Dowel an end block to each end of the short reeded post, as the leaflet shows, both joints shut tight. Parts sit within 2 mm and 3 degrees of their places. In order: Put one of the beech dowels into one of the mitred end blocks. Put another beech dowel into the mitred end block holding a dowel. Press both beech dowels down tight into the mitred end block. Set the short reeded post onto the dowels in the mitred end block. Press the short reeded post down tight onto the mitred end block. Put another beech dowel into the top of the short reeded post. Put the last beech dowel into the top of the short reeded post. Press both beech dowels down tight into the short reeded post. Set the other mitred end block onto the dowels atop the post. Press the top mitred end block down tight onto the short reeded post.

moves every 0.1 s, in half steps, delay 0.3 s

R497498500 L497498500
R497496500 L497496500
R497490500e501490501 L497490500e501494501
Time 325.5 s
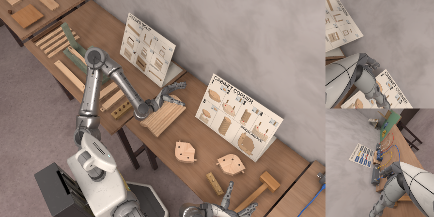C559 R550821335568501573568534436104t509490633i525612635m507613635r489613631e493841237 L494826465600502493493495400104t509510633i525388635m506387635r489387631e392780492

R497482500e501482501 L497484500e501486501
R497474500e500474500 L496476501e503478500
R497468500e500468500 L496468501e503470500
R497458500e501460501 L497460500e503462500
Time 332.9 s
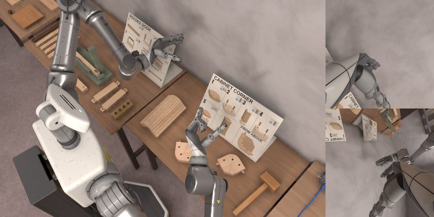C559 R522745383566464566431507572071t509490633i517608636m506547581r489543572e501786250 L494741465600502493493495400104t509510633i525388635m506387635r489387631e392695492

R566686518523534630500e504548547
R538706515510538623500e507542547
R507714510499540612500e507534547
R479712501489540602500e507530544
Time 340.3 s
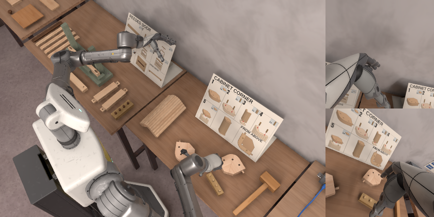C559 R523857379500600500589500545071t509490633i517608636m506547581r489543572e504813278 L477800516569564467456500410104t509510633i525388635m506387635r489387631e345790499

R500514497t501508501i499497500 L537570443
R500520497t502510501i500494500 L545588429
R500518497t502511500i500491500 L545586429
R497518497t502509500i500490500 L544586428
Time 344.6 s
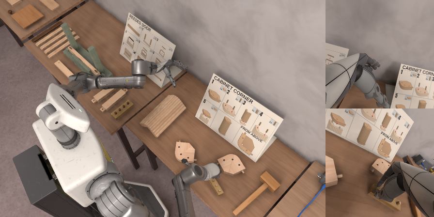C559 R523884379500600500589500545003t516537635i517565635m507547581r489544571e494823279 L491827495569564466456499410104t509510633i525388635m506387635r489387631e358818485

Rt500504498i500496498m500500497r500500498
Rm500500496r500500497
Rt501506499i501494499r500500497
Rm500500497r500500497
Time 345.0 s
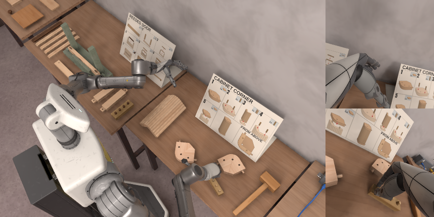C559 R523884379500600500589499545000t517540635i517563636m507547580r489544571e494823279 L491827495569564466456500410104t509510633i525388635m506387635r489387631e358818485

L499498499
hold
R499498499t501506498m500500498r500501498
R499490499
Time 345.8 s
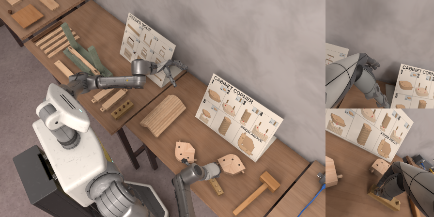C559 R523883379500600500589499545000t517541635i517562636m507548574r489545565e494822279 L491827495569564466456499410104t509510633i525388635m506387635r489387631e359818485

R493448504500498500500
R462458538499490501500
R427472576497480503500
R407480599497476503500e507530595
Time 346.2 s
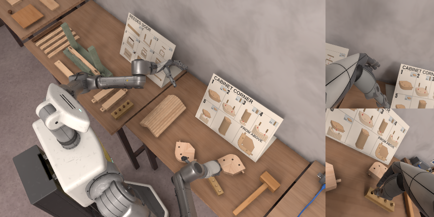C559 R523875379501600501589499545000t517541635i517562636m507548574r489545565e497820278 L491827495569564466456499410104t509510633i525388635m506387635r489387631e358818485

R405482601497476503500e506526602
R407482599497476503500e502524606
R405482598497474506500e497522607
R407484596499474504500e492516607
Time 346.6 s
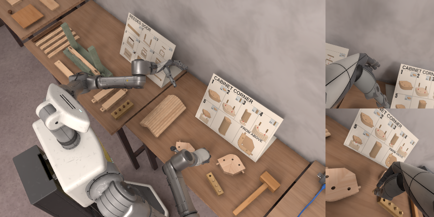C559 R508870395499600499583501556000t517541635i517562636m507548574r489545565e498823290 L491827495569564466456500410104t509510633i525388635m506387635r489387631e359818485

R415490585499478504500e487512598 L500498497
R442508555500486503500
R473524524
R494532503501498501500
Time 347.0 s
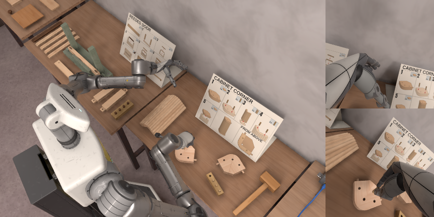C559 R489867415497600496571504570000t517541635i517562636m507548574r489545565e498828312 L491827495569564466456500410104t509510633i525388635m506387635r489387631e358818485

R501530496
R501518496
hold
hold
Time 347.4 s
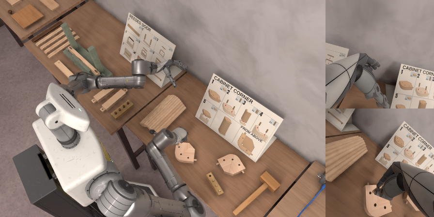C559 R484872421496600496568506573000t517541635i517562636m507548574r489545565e495830320 L491827495569564466456499410104t509510633i525388635m506387635r489387631e359818484

hold
hold
hold
hold
R501498496
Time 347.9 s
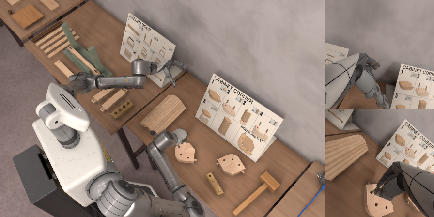C559 R484873421496600496568506573000t517541635i517562636m507548574r489545565e494831319 L491827495569564466456499410104t509510633i525388635m506387635r489387631e359818484

hold
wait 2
R496510496511500491500
R494520494521500484500
R493522493516500487500
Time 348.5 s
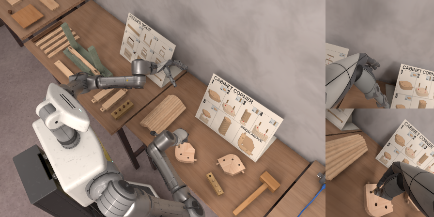C559 R484873420496600496568506573000t517541635i517562636m507548574r489545565e494830319 L491827495569564466456499410104t509510633i525388635m506387635r489387631e359818484

R496516496e496504490
R499512499
R501508499
R500506497
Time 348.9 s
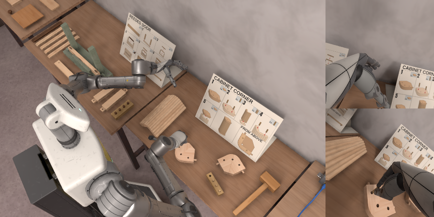C559 R484876420503600505568494573000t517541635i517562636m507548574r489545565e491833314 L491827495569564466456499410104t509510633i525388635m506387635r489387631e359818484

hold
R499500496
R499500499
hold
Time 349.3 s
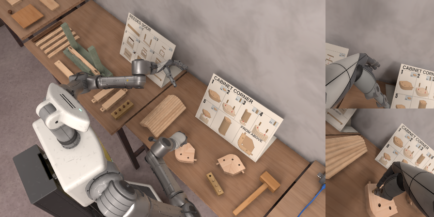C559 R484879420504600505568494573000t517541635i517562636m507548574r489545565e491833314 L491828495569564466456499410104t509510633i525388635m506387635r489387631e359818485

hold
R500500497
hold
R500502497
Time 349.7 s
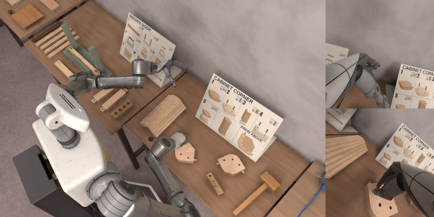C559 R484879420504600505568494573000t517541635i517562636m507548574r489545565e491833314 L491827495569564466456499410104t509510633i525388635m506387635r489387631e359818484

hold
hold
hold
Rt500502499i500497499
Rt500499500i500499500
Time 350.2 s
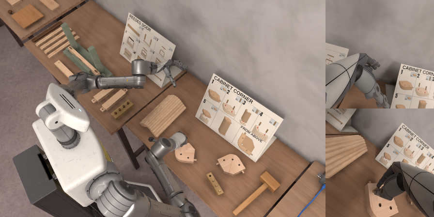C559 R484879420504600505568494573000t517541635i517563636m507548574r489545565e491833314 L491827495569564466456499410104t509510633i525388635m506387635r489387631e359818485

Ri500501500
Ri500501500
Rt500499500i500501500
Ri500501500
Rt499495500i499505500
Rt499492500i499508499m500500502r500499503
Ri499506499r500499504
Rt500496500i500502500m500500502r500499505
Ri500499500m500500502
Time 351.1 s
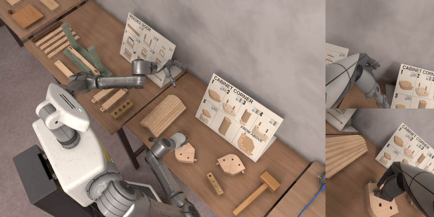C559 R484880420504600505568494573004t516537635i517566636m507548574r489545565e491833314 L491827495569564466456499410104t509510633i525388635m506387635r489387631e359818485

Rm500500502
Rm500500502r500500501
Rm500500502
R500496497m500500502
R500492497m500500502
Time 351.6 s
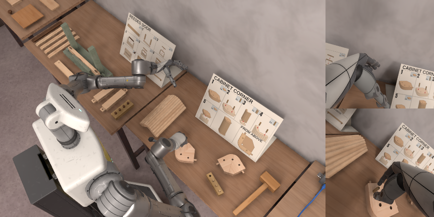C559 R484880420504600505568494573011t515531635i517570636m507547577r489544571e491833314 L491827495569564466456499410104t509510633i525388635m506387635r489387631e359818485

R500480497
R500466497
R516464479e523484483
R547476445499498501500e538470445
R572486416e547456411
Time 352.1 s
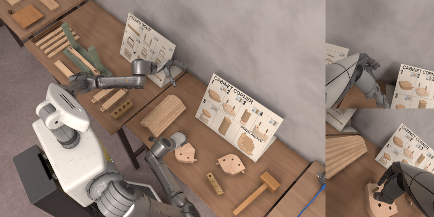C559 R484878420504600505568494573011t515531635i517570635m507547579r489544571e491833314 L491827495569564466456499410104t509510633i525388635m506387635r489387631e359818485

R582488407497498503500
R582488407497496503500
R579490409e534436404
R578488411499498501500e532428408
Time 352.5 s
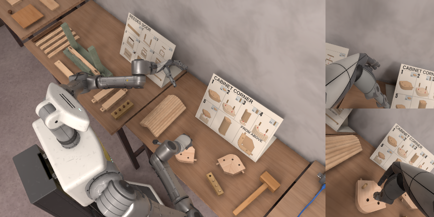C559 R492873411503600505567494574011t515531635i517570635m507547580r489544571e497828304 L491828495569564466456499410104t509510633i525388635m506387635r489387631e359818485

R579488409496498501500
R579490409496498501500
R578490411497498503500
R562502426499498501500
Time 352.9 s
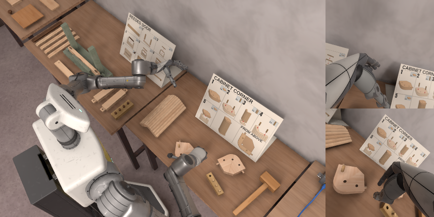C559 R509870392502600503566496575011t515531635i517570635m507547580r489544571e504815283 L491827495569564466456499410104t509510633i525388635m506387635r489387631e359818485

R540520455
R517536480
R504538496e496512507
R497528500e499512510
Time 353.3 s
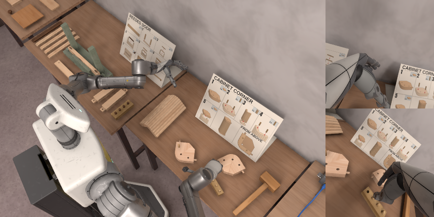C559 R524869374500600501564499577011t515531635i517570635m507547580r489544571e506800267 L491827495569564466456500410104t509510633i525388635m506387635r489387631e359818485

R497512500500500500500e499508507
hold
hold
hold
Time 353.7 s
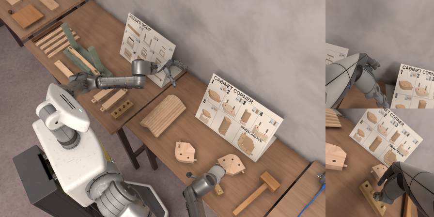C559 R526876372500600501564499577011t515531635i517570635m507547580r489544571e505802267 L491827495569564466456499410104t509510633i525388635m506387635r489387631e359818485

hold
hold
R497500500
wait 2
R497498500
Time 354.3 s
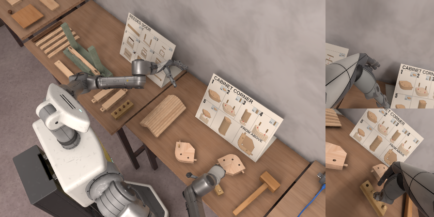C559 R526877372500600501564499577011t515531635i517570635m507547580r489544571e505802267 L491827495569564466456499410104t509510633i525388635m506387635r489387631e359818484

hold
R497500500
R499512499
R499524499497500500500
R500526500
R500522500
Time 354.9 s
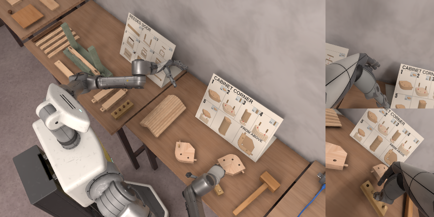C559 R526877372500600501564499577011t515531635i517570635m507547580r489544571e504803267 L491827495569564466456500410104t509510633i525388635m506387635r489387631e359818484

R499516499
R497514500
hold
hold
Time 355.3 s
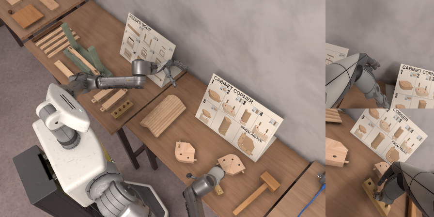C559 R526882372500600500564501577011t515531635i517570635m507547580r489544571e503805268 L491827495569564466456499410104t509510633i525388635m506387635r489387631e359818484

hold
R500498497
R501498496501500499500
hold
R499500499
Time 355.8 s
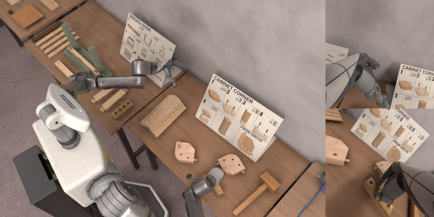C559 R526884372500600500564500577011t515531635i517570635m507547580r489544571e503807269 L491827495569564466456500410104t509510633i525388635m506387635r489387631e359818484

hold
hold
Rt501503500i500498500
Rt501506500i500495500
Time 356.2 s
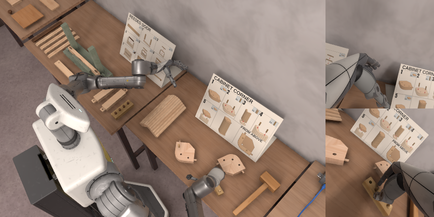C559 R526884372500600500564500577011t515531635i517570635m507547580r489544571e502807268 L491827495569564466456500410104t509510633i525388635m506387635r489387631e359818485

Rt501506500
Rt501506500i500495500
Rt501506500
Rt501505500i500500499
Rt501506500i500501500
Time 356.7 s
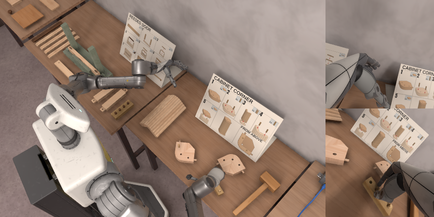C559 R526884372500600500564500577005t516536635i517566636m507547580r489544571e502807268 L491827495569564466456500410104t509510633i525388635m506387635r489387631e359818484

Rt500504498i500496499
Rt500504498i501493499m500500498r500500498
Ri501492498m500500496r500500497
Rt500504499r500500497
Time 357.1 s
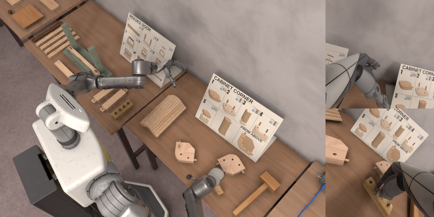C559 R526884372500600500564500577000t517541635i517565635m507547580r489544571e502807268 L491827495569564466456500410104t509510633i525388635m506387635r489387631e359818484

Ri501495499m500500497r500500497
Rt501506499m500500497r500501497
R499496499
R499490499
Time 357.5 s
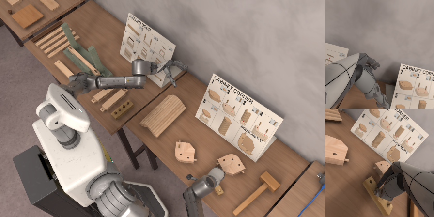C559 R526884372500600500564500577000t517540635i517562635m507548577r489544568e502807268 L491827495569564466456499410104t509510633i525388635m506387635r489387631e359818484

R499482499
R499472499
R499464499
R497452500
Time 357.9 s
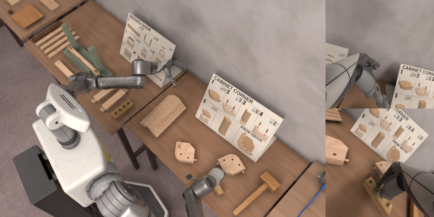C559 R526884372500600500564500577000t517541635i517563636m507548574r489545566e502806268 L491827495569564466456500410104t509510633i525388635m506387635r489387631e359818484

R494446506e523470500
R466456534499498501500e521494527
R438472565497500503500e516530558
R420480584497500503500e510550581
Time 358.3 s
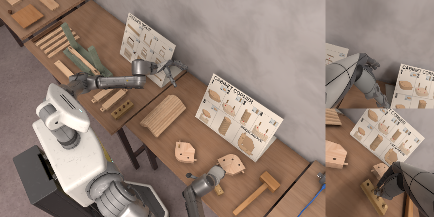C559 R526877372501600500564499576000t517541635i517563636m507548574r489545565e504803267 L491827495569564466456500410104t509510633i525388635m506387635r489387631e359818484

R417480586497500503500
R418480585497500503500
R421480582497500503500
R428490572496498501500e496540595
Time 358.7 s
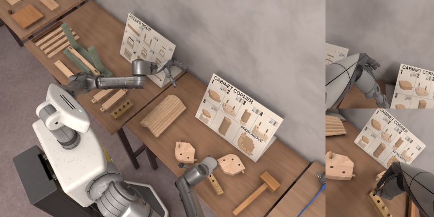C559 R516870383499600499564501577000t517541635i517563636m507548574r489545565e507806276 L491827495569565466456500410104t509510633i525388635m506387635r489387631e359818485

R441504557e493532578
R466516534499500501500
R486522511
R499524499
